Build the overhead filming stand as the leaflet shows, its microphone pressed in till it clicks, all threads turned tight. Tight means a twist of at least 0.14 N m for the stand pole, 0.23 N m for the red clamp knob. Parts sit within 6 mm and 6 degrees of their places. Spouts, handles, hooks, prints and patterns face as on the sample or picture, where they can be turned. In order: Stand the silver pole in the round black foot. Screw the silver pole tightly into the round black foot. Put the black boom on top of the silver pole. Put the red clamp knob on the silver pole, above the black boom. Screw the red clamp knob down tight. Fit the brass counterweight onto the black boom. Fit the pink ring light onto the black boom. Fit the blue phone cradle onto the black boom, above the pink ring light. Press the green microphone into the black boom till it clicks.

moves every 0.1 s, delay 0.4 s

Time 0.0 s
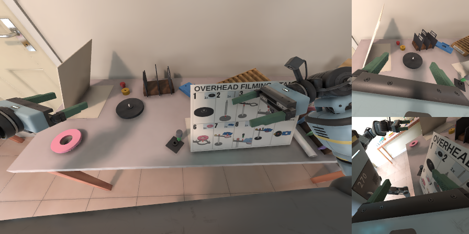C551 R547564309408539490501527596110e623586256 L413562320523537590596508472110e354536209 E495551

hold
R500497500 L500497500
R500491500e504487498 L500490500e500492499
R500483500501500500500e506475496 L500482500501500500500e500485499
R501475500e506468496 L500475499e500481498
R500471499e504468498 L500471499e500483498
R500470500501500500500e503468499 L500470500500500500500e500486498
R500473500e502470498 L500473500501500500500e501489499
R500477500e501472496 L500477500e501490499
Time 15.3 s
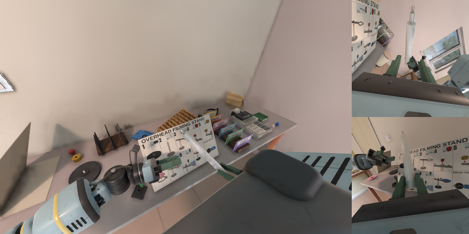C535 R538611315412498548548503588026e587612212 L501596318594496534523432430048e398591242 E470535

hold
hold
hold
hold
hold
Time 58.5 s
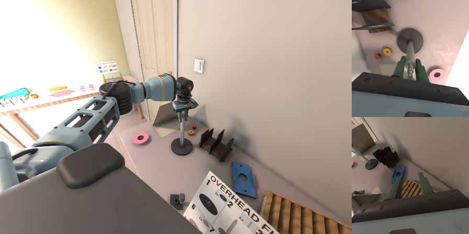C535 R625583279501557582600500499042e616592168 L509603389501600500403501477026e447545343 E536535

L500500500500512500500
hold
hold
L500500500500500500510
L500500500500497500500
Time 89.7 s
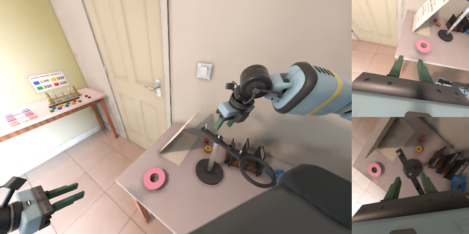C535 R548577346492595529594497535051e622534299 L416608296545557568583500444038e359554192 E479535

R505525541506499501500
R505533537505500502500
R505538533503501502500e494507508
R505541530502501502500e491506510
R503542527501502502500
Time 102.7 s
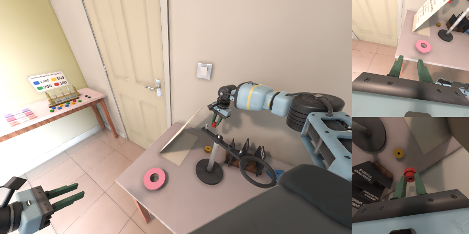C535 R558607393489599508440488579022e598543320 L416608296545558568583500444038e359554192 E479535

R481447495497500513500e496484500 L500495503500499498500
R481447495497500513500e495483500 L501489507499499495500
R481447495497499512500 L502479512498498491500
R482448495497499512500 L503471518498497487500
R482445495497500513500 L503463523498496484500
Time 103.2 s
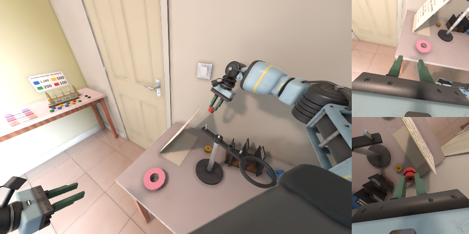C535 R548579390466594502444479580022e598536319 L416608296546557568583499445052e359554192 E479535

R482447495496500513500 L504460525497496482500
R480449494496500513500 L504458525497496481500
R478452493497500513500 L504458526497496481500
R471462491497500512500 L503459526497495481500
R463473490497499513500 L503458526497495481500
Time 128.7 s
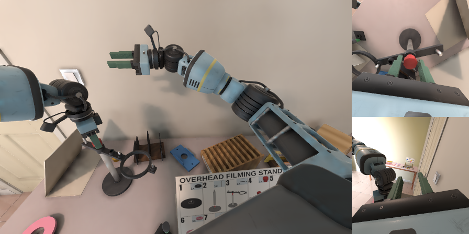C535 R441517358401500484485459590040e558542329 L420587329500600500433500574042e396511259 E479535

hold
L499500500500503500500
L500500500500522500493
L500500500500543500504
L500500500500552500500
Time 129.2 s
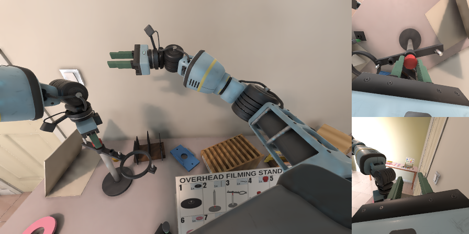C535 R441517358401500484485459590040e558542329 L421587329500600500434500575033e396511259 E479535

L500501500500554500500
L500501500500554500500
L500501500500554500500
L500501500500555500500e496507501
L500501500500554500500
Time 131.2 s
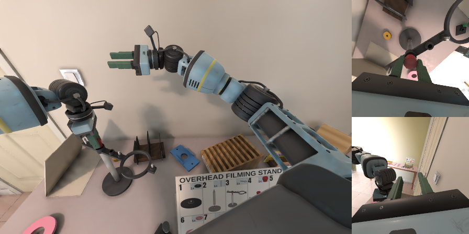C535 R441517358401500484485459590040e558542329 L420588329501600499523499403033e387528260 E479535

L500501500500555500500e498503500
L500501500500554500500
L500501500500555500500
L500501500500555499500
L500501500500551499500
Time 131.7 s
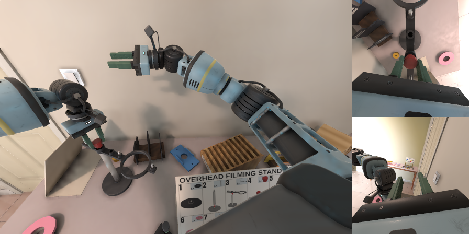C535 R441517358401500484485459590040e558542329 L420588329500600500430500429033e386531260 E479535

L500501500500532500500
hold
L500501500500502499500
hold
hold
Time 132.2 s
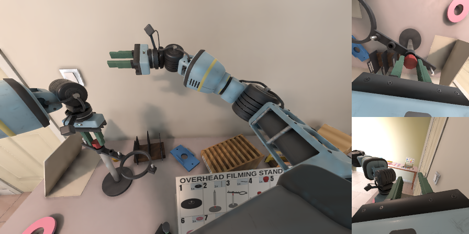C535 R441516357401500484485459590040e559542329 L421587329500600500401500516033e386533260 E479535

L500501500500500500510
L500501500500496500509e501497499
L500501500500478499500e501495499
L500499501500458499500
L500501500500449500500
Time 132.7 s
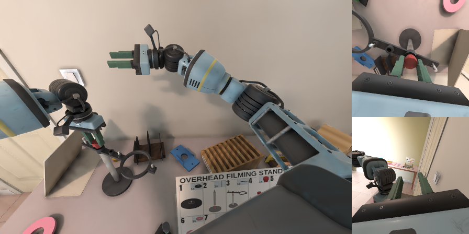C535 R441517357401500484485459590040e558542329 L420587329500600500402500520033e386533260 E479535

L500499500500448500500
L500499500500448500500
L500500500500446500500e501493499
L501500500500446500500
L500500500500447500500
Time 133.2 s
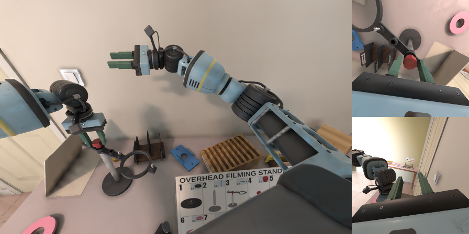C535 R441517358401500484485459590040e558542329 L420588329500600500408500461042e386532260 E479535

L500499500500447500500
L500500500500447500500
L500500500500447500500e502492499
L500500500501447500500
L501500500501447500500
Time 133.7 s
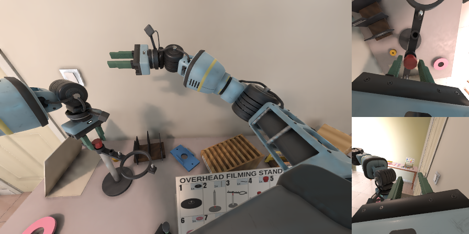C535 R441517357401500484485459590040e558542329 L420588329500600500482500402042e387529260 E479535

L500501500500447500500
L500500500500447500500
L500499500500447500500e504491500
L500500500500446500500
L500500500500447500500
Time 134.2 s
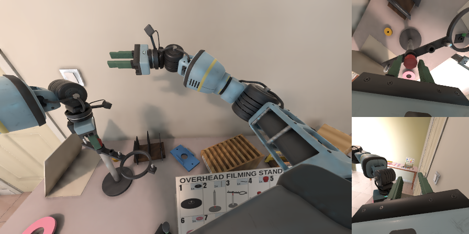C535 R441517357401500484485459590040e558542329 L421588329500600501564500423042e387526259 E479535

L500501500500447500500
L500500501500447500500e504491499
L500500500500447500500
L500499500500448500500
L500500500500447500500
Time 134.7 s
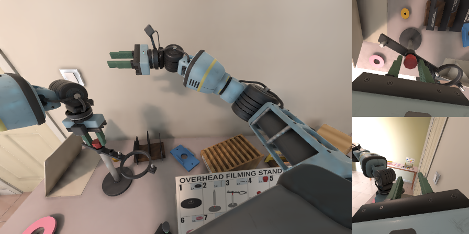C535 R441517358401500484485459590040e558542329 L420588329500600500598500520042e389522259 E479535

L499500500500446500500e506489499
L500500500500447500500
L500499500500447500500
L500500500500447500500
L500500500500451500500
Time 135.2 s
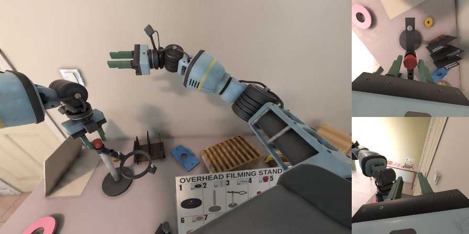C535 R441517357401500484485459590040e558542329 L421588329500600500537500593042e392517259 E479535

L500500500500469500500
L500500500500488500500
hold
L500500500500500500493
L500500500500501500500
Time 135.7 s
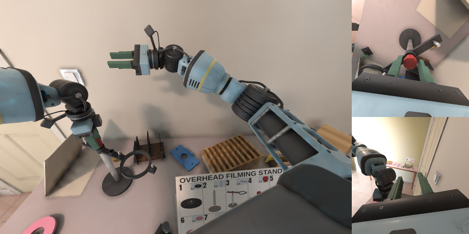C535 R441517358401500484485459590040e558542329 L420588329500600500449500586042e395513259 E479535

L500500500500501500493
hold
L500500500500504500500
L500500500500522500500
L500500500500541500493
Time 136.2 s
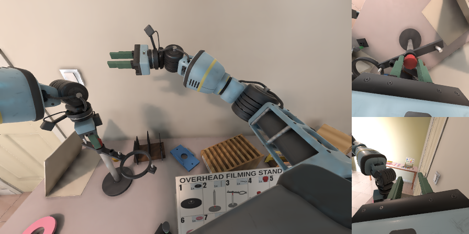C535 R441517358401500484485459590040e558542329 L420588329500600500445500583034e395513259 E479535

L499500500500551500504e494507499
L500500500500553500500
L500500500500553500500
L500500500500553500500
L500500500500553500500
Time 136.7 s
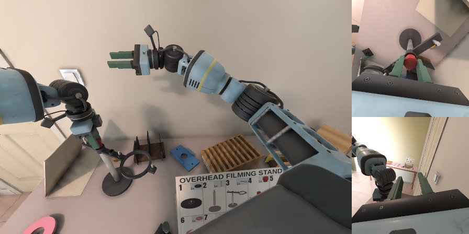C535 R441517358401500484485459590040e558542329 L421588329500600500483500598033e393515259 E479535

L500500500500553500500
L500500500500553500500e497506500
L500500500500553500500
L500501500500553500500
L500501500500553500500
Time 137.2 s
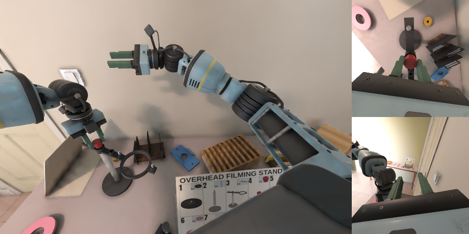C535 R441517357401500484485459590040e558542329 L421588329500600500572500569033e390520259 E479535

L500501500500553500500
L499501500500553500500
L500501500500553500500e498504500
L500501500500554500500
L500501500500554500500
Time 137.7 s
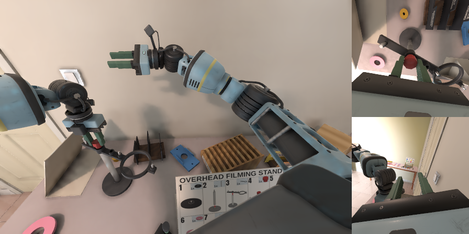C535 R441517358401500484485459590040e558542329 L421588329501600500598500479033e388525260 E479535

L499501500500553500500
L500501500500553500500
L500501500501553500500e499504500
L500501500501553500500
L500501500500553500500
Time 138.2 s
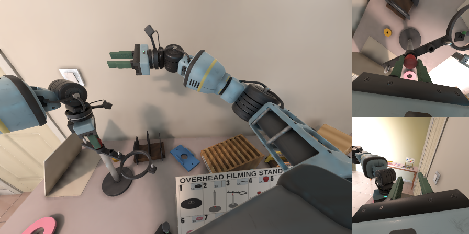C535 R441517357401500484485459590040e559542329 L421588329501600500536500407033e387528260 E479535

L500501500500553500500
L500501500500554500500
L500501500500553500500
L500501500500553500500e498502499
L500501500500553500500
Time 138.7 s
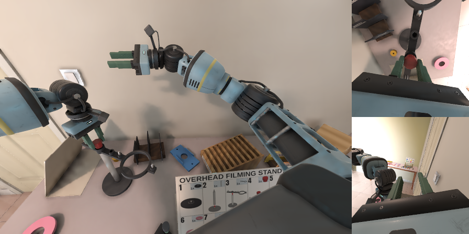C535 R441517358401500484485459590040e558542329 L420588329500600500443500418033e386531260 E479535

L500501500500550500500
L499501500500532500500
hold
hold
L500501500500500500500
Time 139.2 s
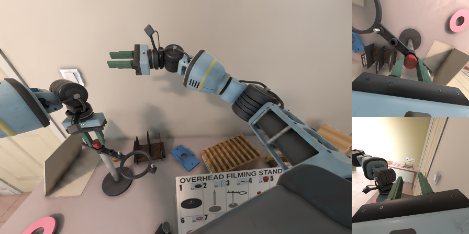C535 R441517357401500484485459590040e558542329 L421588329500600500400500501033e386533260 E479535

L500501500500500500510
L500501500500500500509
hold
hold
L500499500500496500500
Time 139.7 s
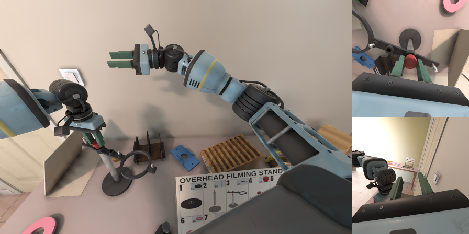C535 R441517357401500484485459590040e558542329 L420588329500600500402500520038e386533260 E479535

L500499500500478500500
L500500500500459500500
L500500500500449500500e501494499
L500500500500447500500
L500499500500447500500
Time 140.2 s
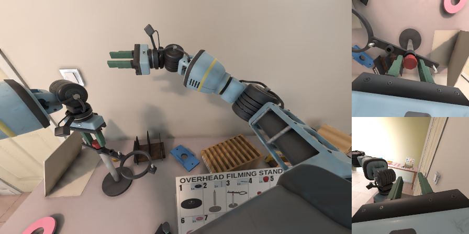C535 R441516357401500484485459590040e559542329 L420588329500600500400500507042e386533260 E479535

L500500500500447500500
L500500500500447500500e502493499
L500501500501447500500
L500500500501447500500
L500501500500447499500
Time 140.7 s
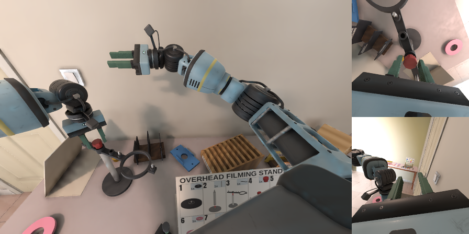C535 R441517357401500484485459590040e559542329 L420588329500600500437500422042e386531260 E479535

L500499501500447500500
L500500500500447500500e503491500
L501500500500447500500
L501499500500448500500
L500500500500448500500
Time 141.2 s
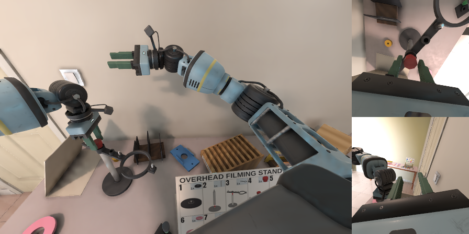C535 R441517358401500484485459590040e558542329 L420588329500600500530500405042e387528260 E479535

L499500500500447500500
L500500500500446500500e503491499
L500500500500446500500
L500500500500448500500
L500500500500448500500
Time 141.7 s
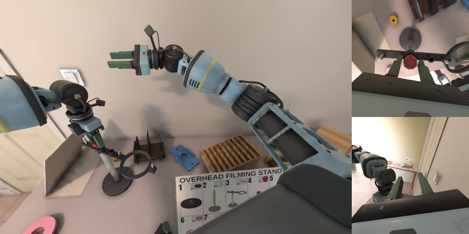C535 R441517358401500484485459590040e558542329 L420588329500600500596500471042e388525260 E479535

L500500500500447500500
L500499500500447500500e505489499
L500500500500447500500
L500500500500447500500
L500500500500447500500
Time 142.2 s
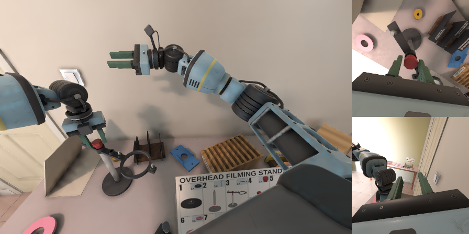C535 R441517358401500484485459590040e558542329 L420588329500600500583500556042e389522259 E479535

L500500500500447500500
L500500500500447500500e508488500
L500500500500450500500
L500499500500468500500
hold
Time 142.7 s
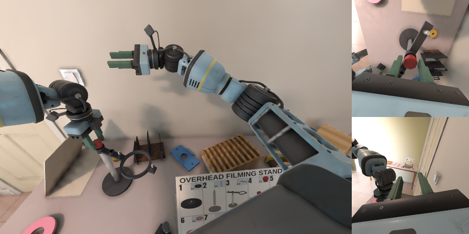C535 R441517358401500484485459590040e558542329 L421588329500600500490500599042e393516259 E479535

hold
L499500500500500500493
hold
L500500500
L500500500500501500493
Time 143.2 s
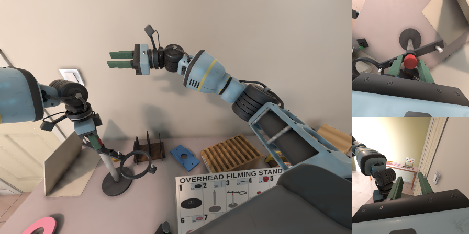C535 R441517357401500484485459590040e558542329 L421588329500600500445500583042e395513259 E479535

hold
L500500501500500500500
hold
L500500500500500500493
L500500500500500500504
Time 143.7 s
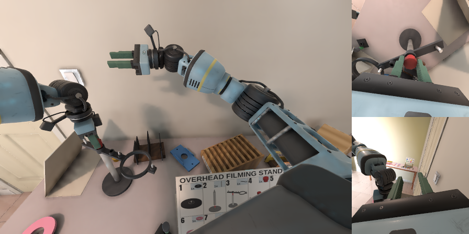C535 R441517357401500484485459590040e558542329 L420588329500600500445500584033e395513259 E479535

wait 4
L500500501500521500500
L500500500500542500500
L500501500500551500500
L500501500500549500500
L500501500500538500500
L500501500500525500500
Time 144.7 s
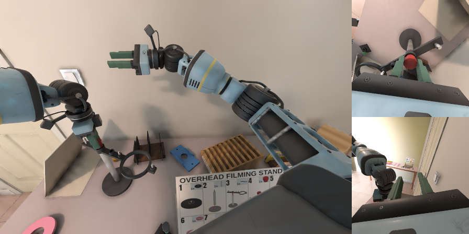C535 R441517357401500484485459590040e558542329 L420588329500600500472500596033e393514259 E479535

L500501500500518500500
L500501500500517500500
L500501500500517500500
L500501500500519500500
L500501500500531500500
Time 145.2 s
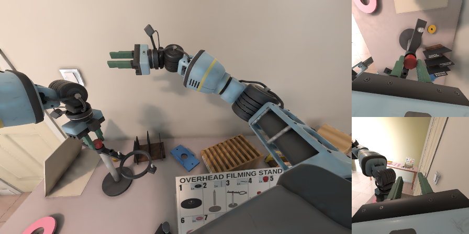C535 R441517357401500484485459590040e558542329 L420588329500600500534500594033e391518259 E479535

L500501500500544500500e498505500
L500501500500550500500
L500501500500551500500
L500501500500552500500
L500501499500552500500
